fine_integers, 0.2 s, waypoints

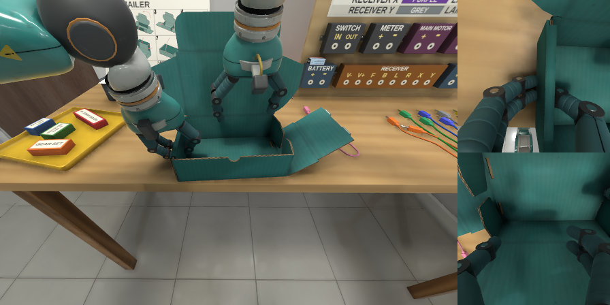R 516 -36 93, 30 1 -95, -9 100 -2, 91, tips 0 -55 145, 12 53 147, -12 54 146. L 465 110 26, 32 -7 -95, 3 -100 8, 5, tips 0 21 145, 12 -1 145, -12 -1 146. Base. Head 0 42. Camera 192 0 265, 74 0 -67, 0 -100 0
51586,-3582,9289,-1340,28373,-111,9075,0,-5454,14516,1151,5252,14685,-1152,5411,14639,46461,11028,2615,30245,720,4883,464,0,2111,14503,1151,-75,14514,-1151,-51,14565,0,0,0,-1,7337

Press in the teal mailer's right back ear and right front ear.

51895,-4760,8494,-1506,28291,-1229,9177,0,-5482,14513,1152,5352,14684,-1152,5420,14631,46413,11013,2461,30238,722,4836,0,0,771,13998,1151,474,14296,-1152,815,14112,-5,-7,0,-5,7331
